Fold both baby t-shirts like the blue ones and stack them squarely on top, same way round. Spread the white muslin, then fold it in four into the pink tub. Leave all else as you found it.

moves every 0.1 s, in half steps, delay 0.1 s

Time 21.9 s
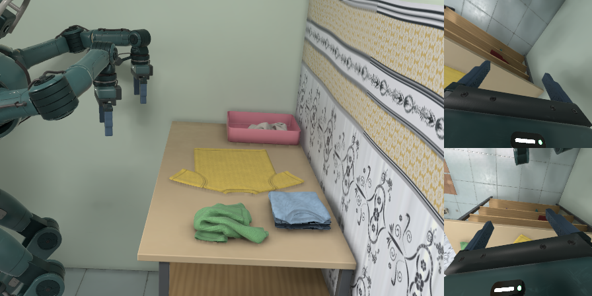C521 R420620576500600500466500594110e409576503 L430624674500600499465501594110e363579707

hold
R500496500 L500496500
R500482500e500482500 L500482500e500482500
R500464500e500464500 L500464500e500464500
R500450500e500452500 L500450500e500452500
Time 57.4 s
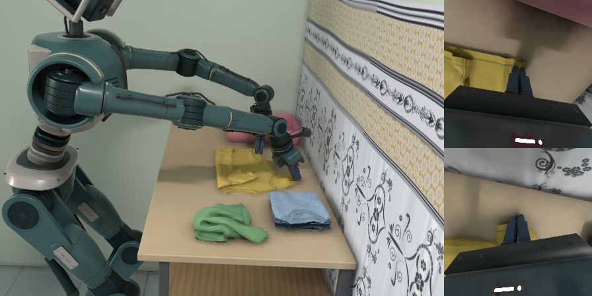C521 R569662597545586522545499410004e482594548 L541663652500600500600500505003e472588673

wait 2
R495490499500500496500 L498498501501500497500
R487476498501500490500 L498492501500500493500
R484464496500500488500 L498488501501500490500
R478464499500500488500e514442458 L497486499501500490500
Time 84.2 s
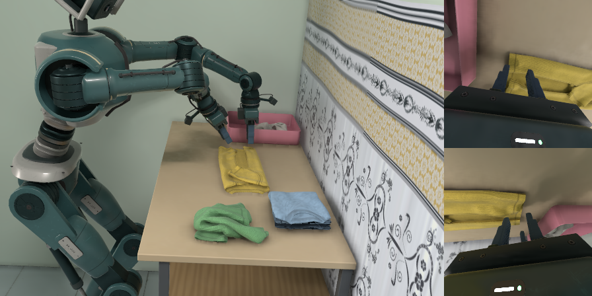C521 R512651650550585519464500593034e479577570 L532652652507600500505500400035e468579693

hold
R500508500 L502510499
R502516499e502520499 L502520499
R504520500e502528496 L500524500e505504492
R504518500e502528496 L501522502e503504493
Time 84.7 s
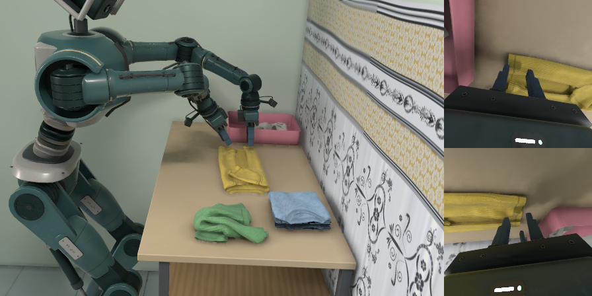C521 R512654650549585519464500593034e479578570 L532655652507600500505500400035e468580692

R502516499 L502518499
R501518497 L500522500
R503514498 L502518499
R502516499 L500516500
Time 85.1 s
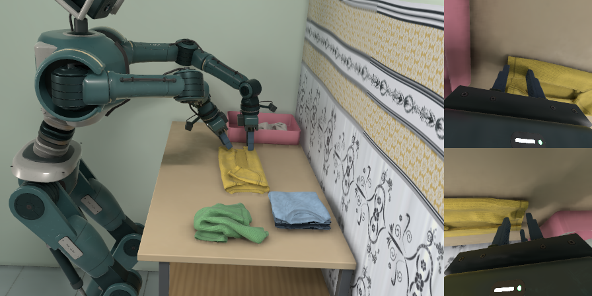C521 R513657649550585519464500593034e479583570 L533659652507600500505500400035e469582692

R500516500 L500516500
R498514501 L501514502
R498510501 L500512500
R500510500e500516496 L500510500
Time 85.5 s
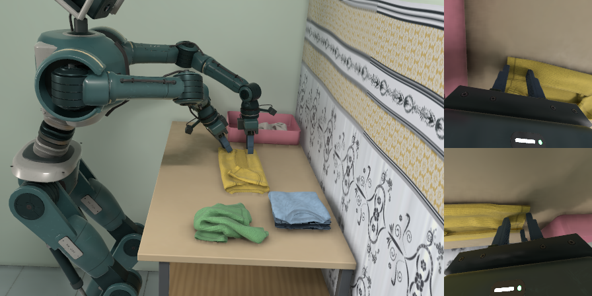C521 R513660649549585519464500593034e479584570 L533662652507600500505500400035e469583691

Re501518497
hold
hold
hold
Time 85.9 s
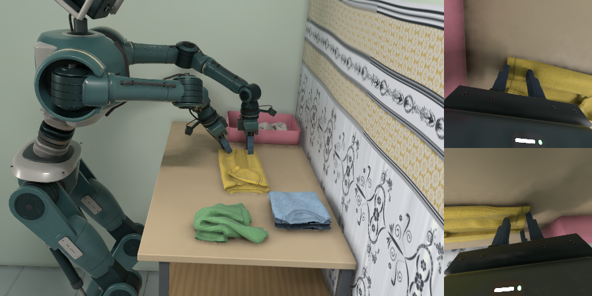C521 R513661649550585519465500593034e479587570 L533662652507600500505500400035e469584691

R502504499500500500497 L499506498500500500494
R501504497500500500490 L498506497500500500490
R502502496 L500506496
R501502495498500501496 L500506496500500500493
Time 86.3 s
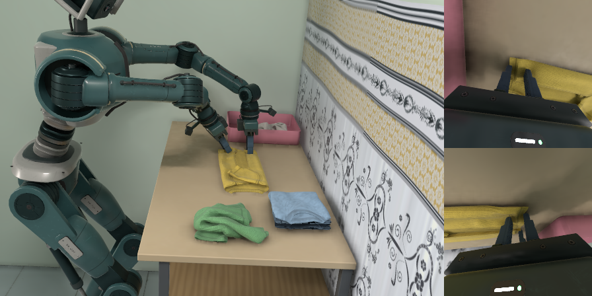C521 R513661649550584519464500593024e479587569 L533662651508600500505500400026e469584691

R501504495 L500506496
R502502496500500500494 L499506494498500501494
R504502495 L500506493
R504502495501500502495 L500506496501500502495
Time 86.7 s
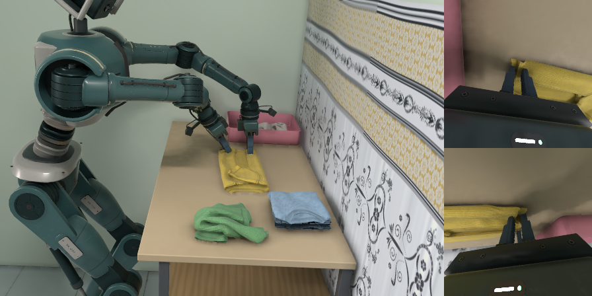C521 R513661648550584519465500593014e479587569 L533662650508600500506499400014e469584690

R501502495 L499506494
R501502495498500501497 L500506496500500500497
L500506496
R502502496 L500506496
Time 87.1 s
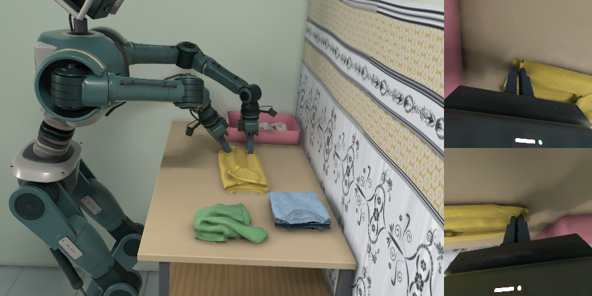C521 R514661647550585519465500593004e480586568 L533662649508600500506500400006e470584689

R502502496 L500506493
R504502495 L500506493
hold
hold
